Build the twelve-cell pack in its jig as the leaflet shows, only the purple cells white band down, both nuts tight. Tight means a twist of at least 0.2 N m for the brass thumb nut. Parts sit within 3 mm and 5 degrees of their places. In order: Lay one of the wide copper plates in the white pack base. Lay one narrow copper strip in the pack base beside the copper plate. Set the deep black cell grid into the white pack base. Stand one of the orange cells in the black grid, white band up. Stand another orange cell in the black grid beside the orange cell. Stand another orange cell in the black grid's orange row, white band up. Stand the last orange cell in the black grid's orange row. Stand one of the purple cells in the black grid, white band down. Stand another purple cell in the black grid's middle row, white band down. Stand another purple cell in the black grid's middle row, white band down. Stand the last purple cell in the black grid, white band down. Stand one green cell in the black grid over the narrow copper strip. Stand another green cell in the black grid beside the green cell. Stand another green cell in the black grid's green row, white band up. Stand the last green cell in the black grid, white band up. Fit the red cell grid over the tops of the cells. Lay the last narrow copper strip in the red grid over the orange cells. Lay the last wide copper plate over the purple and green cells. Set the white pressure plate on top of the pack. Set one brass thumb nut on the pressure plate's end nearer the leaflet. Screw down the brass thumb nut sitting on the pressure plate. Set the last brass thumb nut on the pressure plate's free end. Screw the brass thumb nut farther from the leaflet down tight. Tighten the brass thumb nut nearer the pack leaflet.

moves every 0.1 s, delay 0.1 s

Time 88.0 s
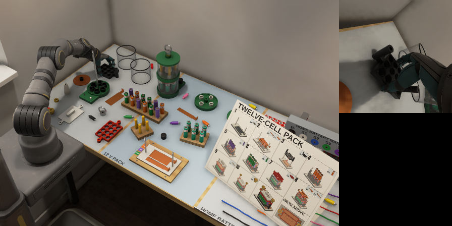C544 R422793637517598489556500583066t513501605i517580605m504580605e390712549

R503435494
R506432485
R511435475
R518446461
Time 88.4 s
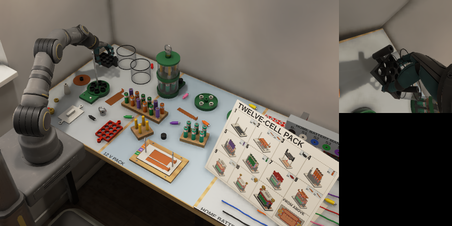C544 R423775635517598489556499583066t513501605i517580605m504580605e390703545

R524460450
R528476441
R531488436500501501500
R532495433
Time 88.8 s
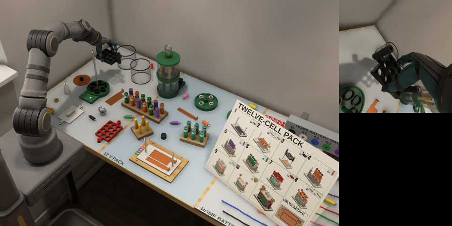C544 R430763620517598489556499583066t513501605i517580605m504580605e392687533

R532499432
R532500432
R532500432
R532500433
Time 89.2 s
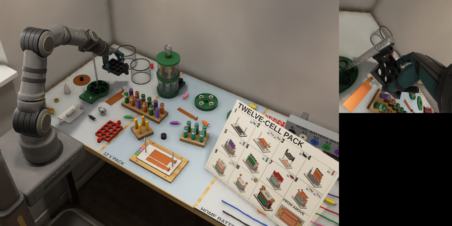C544 R440762599517598490557499582066t513501605i517580605m504580605e393677520

R532500433
R531500433
R532500433
R531499434
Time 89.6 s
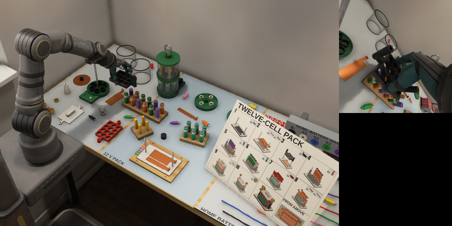C544 R450762578516598490557499582066t513501605i517580605m504580605e394672508

R532500434
R531500435
R532500435
R532499434
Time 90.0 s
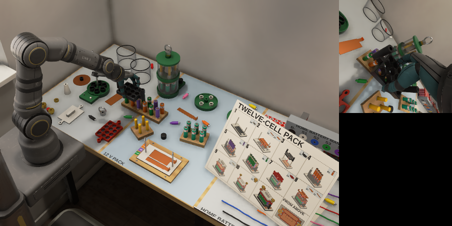C544 R460763557516598489557500582066t513501605i517580605m504580605e394669497

R533499433
R533499432
R533499433
R533499433
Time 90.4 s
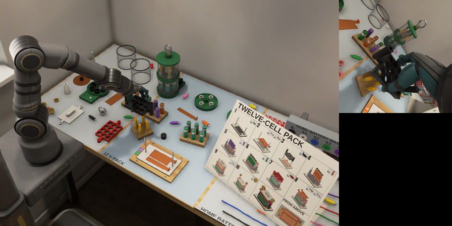C544 R471762534516598489557500582066t513501605i517580605m504580605e394668491

R533500433
R532500433
R532501433
R530505437499500500500
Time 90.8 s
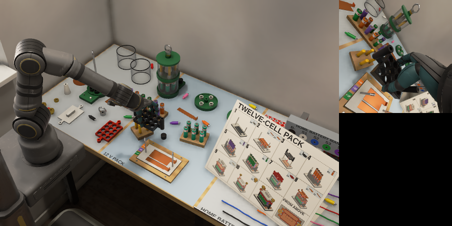C544 R480762516516598489557499582066t513501605i517580605m504580605e397669488

R527511444e526509481
R519520459
R511526476
R505522490
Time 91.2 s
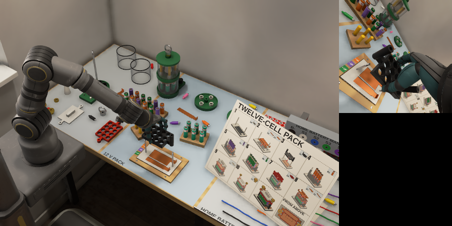C544 R488766499516598489557500582066t513501605i517580605m504580605e405671483

R502514497
Rt500521499i500485500
hold
hold
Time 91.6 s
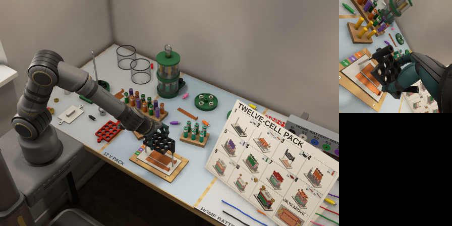C544 R489771497516598489557500582066t513501605i518579605m504580605e409673480

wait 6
R500500501
R500500502
hold
hold
hold
hold
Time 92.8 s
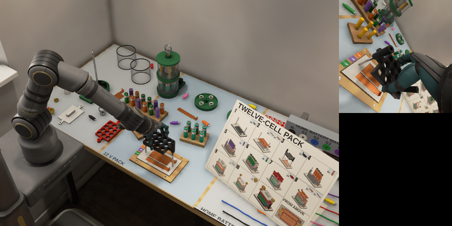C544 R489771498516598489557500582066t513501604i518579605m504580605e409673480

R500501501
R499502501499500499500
hold
R499502500
R500503500
R500505500
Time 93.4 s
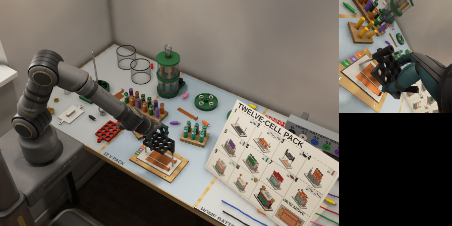C544 R488772498517598488557500582066t513501604i518579605m504580605e409673480

R501506501
R500507501
R500506501
hold
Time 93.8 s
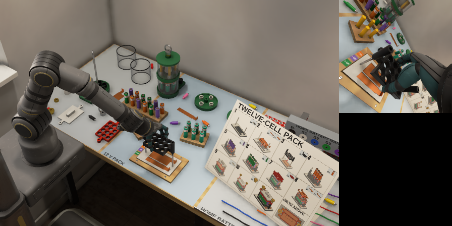C544 R488773498517598488557500582066t513501604i518579605m504580605e411674480

hold
hold
hold
R501510501t502522499
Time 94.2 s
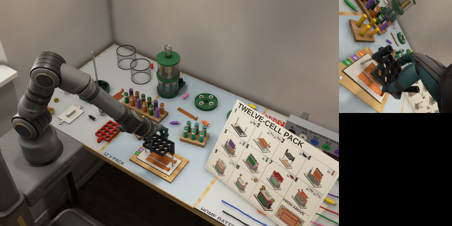C544 R488775498517598488557500582066t512501604i518579605m504580605e411674479

R501521501
R501530501
R500534500
R500535500
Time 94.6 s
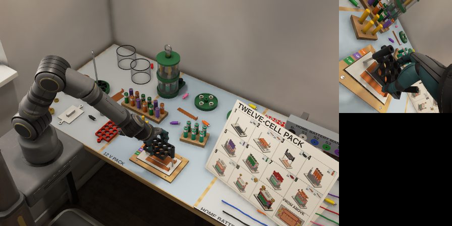C544 R488781498517598488557500582066t513501604i518579605m504580605e414676477

R500534500
R500529501
R500523501
R499514501
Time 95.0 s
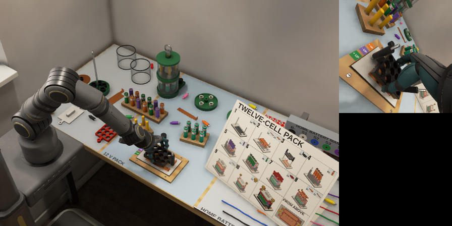C544 R489792498517598488557500582066t513501604i518579605m504580605e422683471

hold
hold
hold
R500500501
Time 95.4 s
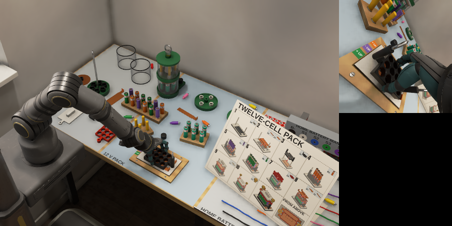C544 R488794498517598488557500582068t513499604i518580605m504580606e423684469

hold
Rt501511501i500493501m500496500
Rt501500500i501500500m500500501
Rt500499500i500501500m500501500
Rt500499500i500502500m500502500
Rt500499500i500502500m500502500
Rt500498500i500503500m500503500
Rt500497500i500503500m500503500
Rt500497500m500501500
hold
Ri500499500
hold
Rt500501500
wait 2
R500487500
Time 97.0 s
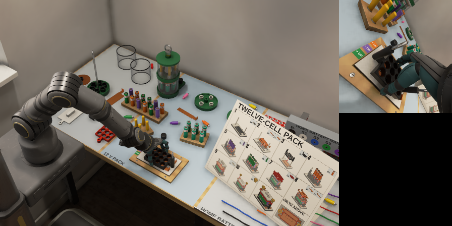C544 R488794498517598488557500582076t513495604i518583605m504584606e423684469

R501472500
R501455500
R500446501
R500444501
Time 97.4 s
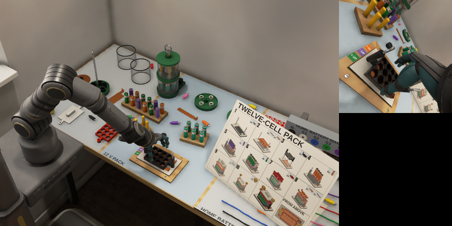C544 R489785498517598488557500582075t513495604i518583605m504584606e419680473

R499449500
R500464500
R500480500
hold
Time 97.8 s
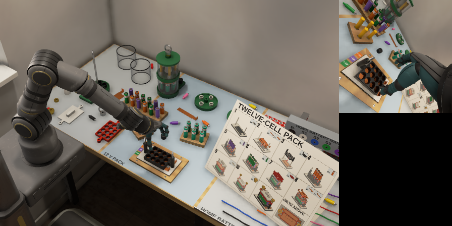C544 R488770498517598488557500582075t513495604i518583605m504584606e409673480

hold
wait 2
Rm500499499
Rt500498500i499502500m500486498
Rt500496500i497504500m500468487
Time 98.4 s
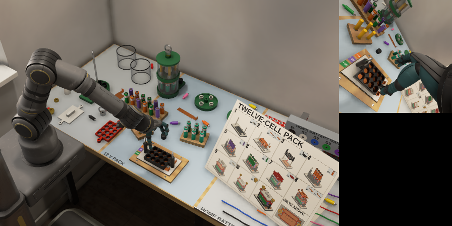C544 R488769498517598488557500582075t513495604i518583605m504583605e408672481

Rt500495499i496505499m501458468
Rt500496499i496503499m502469463
Rm501484474
Rm501496489
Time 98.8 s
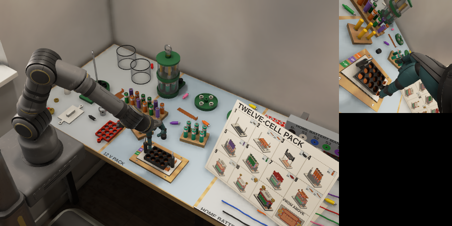C544 R488769498517598488557500582061t513490603i514589604m505539572e408672481

Rm500498494
Rm500500495
R500494504t500510501i500495501
R498483509t500512501i500489501
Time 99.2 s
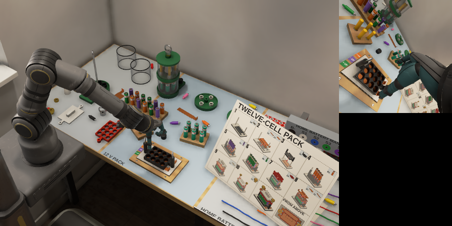C544 R488769498517598488557500582060t513490603i513589604m505537563e408672481

R495480523500496501500t500513501i500489501
R491486540501489502500t500512500i500488500
R488496555502483504500t500512500i500487500
R486502563503479505500t500513500i500487500
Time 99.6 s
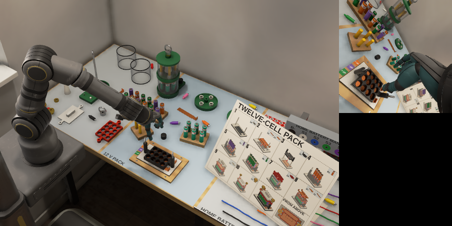C544 R486764508516598490550501587035t513507605i513572605m505537562e405671484

R485505565503476506500t500512500i500488500
R485505566503475506500t500502500i500497500
R485506566503475507500t500507499i500492499m500500498
R486506566502475507500t500500499i500497500m500499500
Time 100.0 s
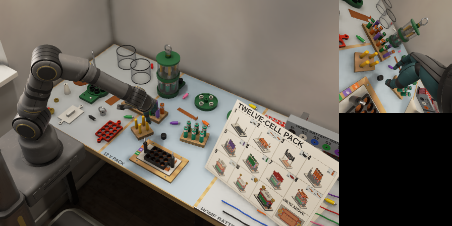C544 R481766529512599496526500597021t513516605i513562605m505537562e411673487

R485506566501475507500t500503500
R486506566501475507500t500504499i500495499
R485506565501476506500t500500501i500499500m500500501
R486508563500478506500t500502500i500497500m500501500
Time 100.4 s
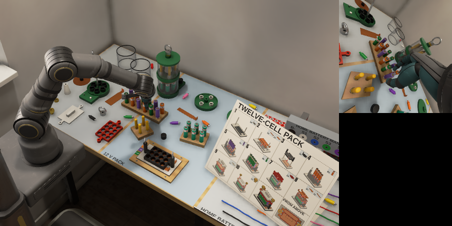C544 R477768547505600499502501600014t513520604i513558605m505536562e417677490

R488514553500483505500t501509498i501491498m500500498
R492522537500489503500t500501500i500501500m500501500
R495524520t500498501
R498517508t499495501m500500501
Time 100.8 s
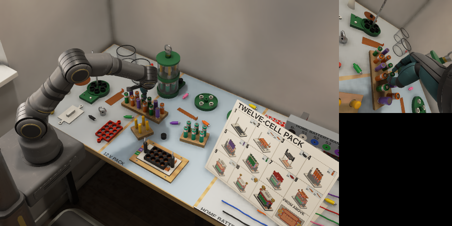C544 R473774563500600500483500599011t513522604i513556605m505537562e427685498

hold
hold
hold
hold
hold
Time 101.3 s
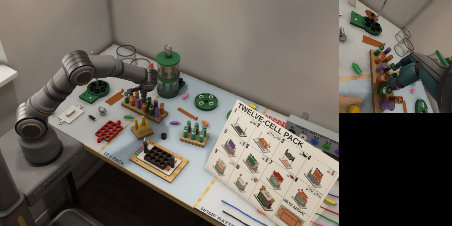C544 R473776564500600500483500599015t513520604i513558605m505536562e428686499

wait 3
R501507500500499500500
R501514499
R501519499
R500518499500499501500
R500512500
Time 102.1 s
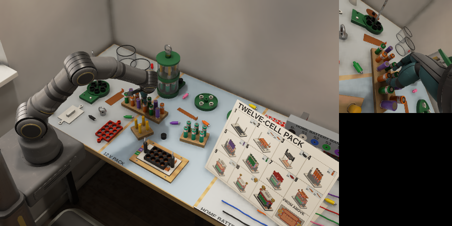C544 R473779564500600500482500598015t513520604i513558605m505536562e429688499

R500507500
hold
hold
hold
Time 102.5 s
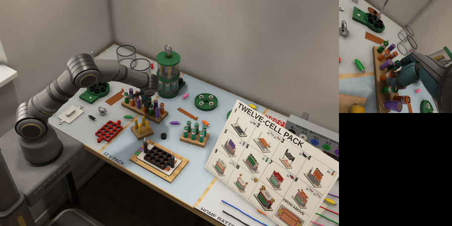C544 R473782564499600500482500598015t513520604i513558605m505536562e431690499

Rt500503500i499499500
Rt500505500i499497500
Ri500496500
Rt500504500i500496500
Rt500504500i500496500
Ri500496500
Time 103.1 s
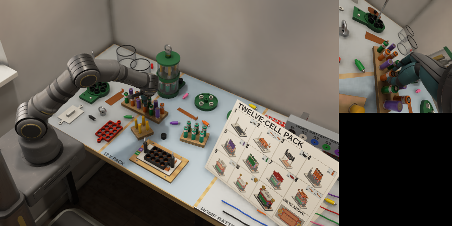C544 R473782564500600500482500598009t513524604i513555605m505536562e431690499

Rt500502500i500498500
Rt500503499i501497499
Rt500507498i501493498m500500498
Rt501509497i502491497m500500497
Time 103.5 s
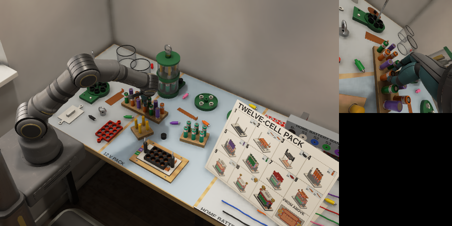C544 R473782564500600500482500598006t513526604i513554605m505536562e431690499

hold
Rt501507498i501493498m500500497
Rt501504499i500496499m500500497
Rt500503499i499497499
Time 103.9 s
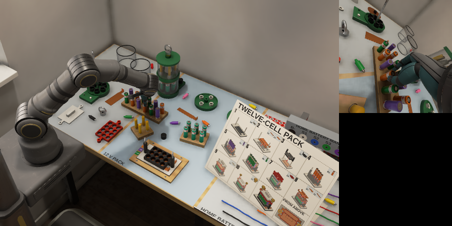C544 R473782564499600500482500598006t513526604i513553605m505536558e431690499

Ri500497499
hold
hold
R500482500
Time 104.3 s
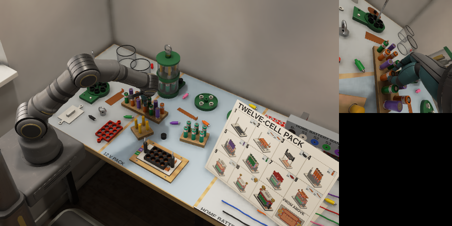C544 R473782564499600500482500598006t513526604i513553605m505536557e431690499

R500463500
R501443499
R502434495500502500500
R508439480500508500500
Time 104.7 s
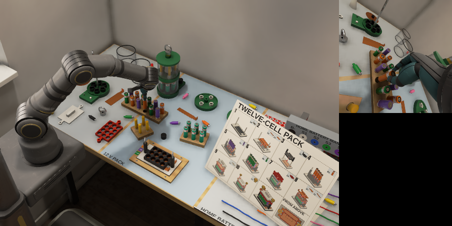C544 R473768563500600500482500598006t513526604i513553605m505536557e425684498

R515450462500514500500t501505499i501495499
R521468445500519500500t501506499m500501499
R525483435500522500500t501507499i501494499
R528494431500524500500t501507498i501492498m500500498
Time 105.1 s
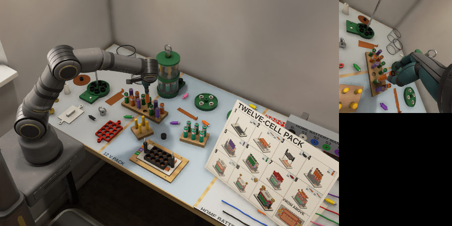C544 R479756549500600500499500600006t513527604i513553605m505537556e417677492

R529498429500525500500t501508498m500500498
R529500429500525500500t500505499i500494499
R528500428500524500500t500503499i500496499
R528500429499524500500m500500501
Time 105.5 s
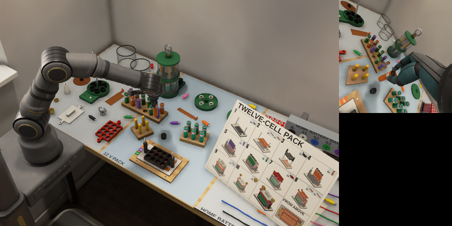C544 R487755530500600501523499597006t513526604i513553605m505537554e415676488

R528501429499524500500m500500502
R527504433499523500500
R525509438500521500500
R519517453500516500500
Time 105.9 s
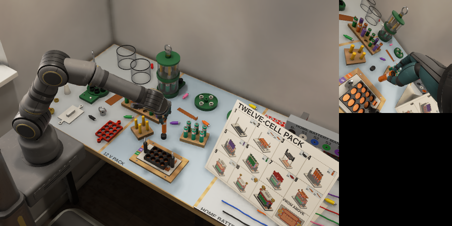C544 R495756508500600500547500588006t513526604i513553605m505537556e415676483

R512524470500510500500
R506521485
hold
hold
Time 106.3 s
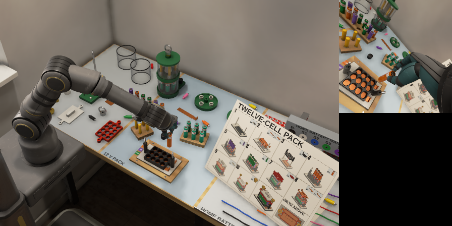C544 R499762498500600501556500583006t513526604i513553605m505537556e418678480

hold
hold
R500500501
hold
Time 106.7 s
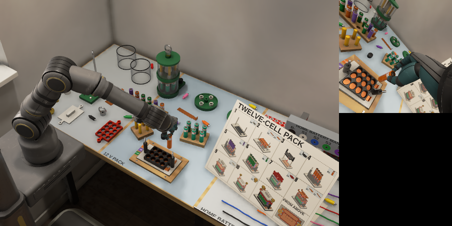C544 R499763497500600500556500583006t513526604i513553605m505537556e419678480

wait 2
R500513501
R500526501
R500538501
R500542500
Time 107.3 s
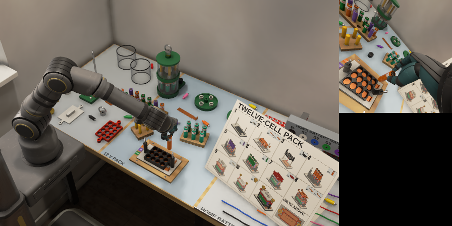C544 R499767498500600500556500583006t513526604i513553605m505537556e421680479

R500538500
R499532500
R500520501
R500511501
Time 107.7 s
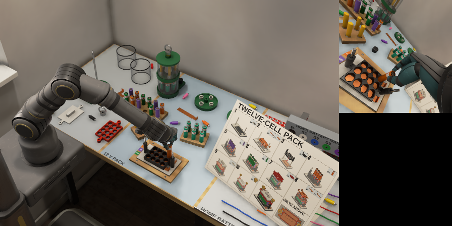C544 R499778498500600500556500583006t513526604i513553605m505537556e425684477

hold
R500501500
hold
hold
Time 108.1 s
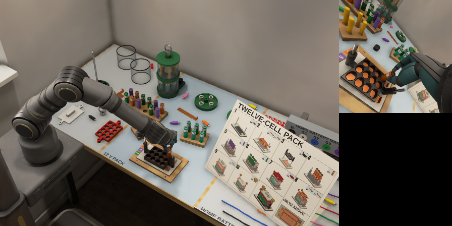C544 R499781498500600500556500583006t513526604i513553605m505537556e426685476

hold
Rt500503499i500497499m500500501
Rt500501500i500499500m500500501
Rt500499500i500501500m500500499
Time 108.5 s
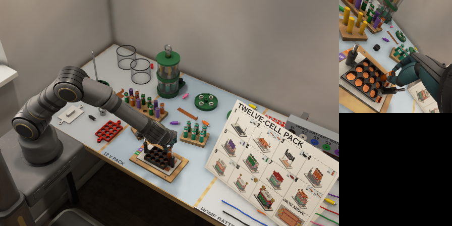C544 R499781498500600500556500583007t513526604i513553605m505537556e426685476

Ri500501500m500500499
Rt500498500i500502500
Ri500501500
hold
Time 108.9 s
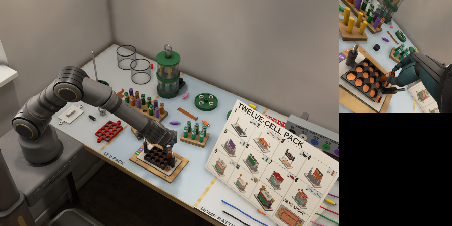C544 R499781498500600500556500583010t513524604i513555605m505537556e426685476

hold
R500483502t500498500i500502500
R499468506500499500500t500497500i500503500
R498462522500493500500i500503500m500500501
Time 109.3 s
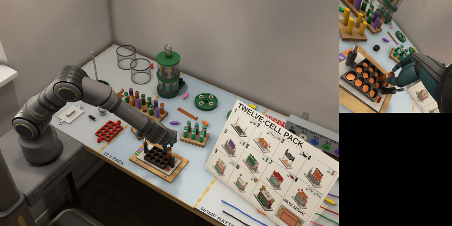C544 R499777498500600500556500583012t513522604i513557605m505537556e425683477

R495468540500486500500t500498500i500502500m500500502
R494481556500480500500m500500505
R493490564500477500500t500499500m500500505
R492497567500476500500m500500502
